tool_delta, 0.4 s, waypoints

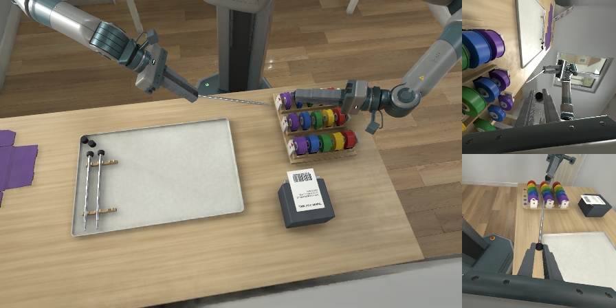R -105 674 521, 70 71 -6, -7 -1 -100, 18. L 209 634 490, -95 23 23, -28 -94 -22, 19. Base. Camera 786, 2 90 43, 100 -2 0

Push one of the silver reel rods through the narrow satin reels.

R484485543510500491482 L456464435505526438481 B500500500
